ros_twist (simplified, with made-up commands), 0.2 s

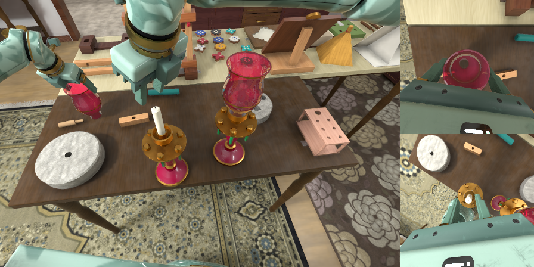R 413 142 345, 17 28 -94, 86 -52 0, 36. L 626 502 139, 34 -1 -94, 0 -100 1, 90. Base. Camera 136 9 599, 59 7 -80, 12 -99 0

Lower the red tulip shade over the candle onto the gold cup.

right_twist: {linear: {x: -0.019, y: -0.060, z: -0.011}, angular: {x: 0.00, y: 0.00, z: -0.13}}
right_gripper: {position: 0.036}
left_twist: {linear: {x: 0.001, y: 0.001, z: 0.065}, angular: {x: 0.00, y: 0.00, z: 0.00}}
left_gripper: {position: 0.085}
cmd_vel: {linear: {x: 0.000, y: 0.000}, angular: {z: 0.00}}
